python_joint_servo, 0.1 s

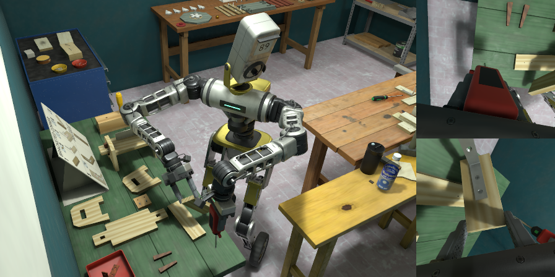R joints 75 39 -81 107 77 -47 -123, 480 -4 966, 30 64 -70, -28 76 58, 59. L joints 109 21 -108 54 112 -86 -9, 594 172 1055, 7 -6 -100, -63 -77 0, 42. Torso joints 410. Base. Camera 1267 475 1988, -70 -35 -63, -46 89 1
right.servo_j([1.308, 0.684, -1.415, 1.870, 1.344, -0.829, -2.147])
right.gripper.move(0.059)
left.servo_j([1.900, 0.367, -1.893, 0.938, 1.949, -1.509, -0.160])
left.gripper.move(0.042)
torso.move(0.410)
base.move(0.000, 0.000, 0.000)

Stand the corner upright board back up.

right.servo_j([1.362, 0.556, -1.442, 1.752, 1.321, -0.794, -2.516])
right.gripper.move(0.050)
left.servo_j([1.902, 0.368, -1.893, 0.940, 1.950, -1.511, -0.159])
left.gripper.move(0.032)
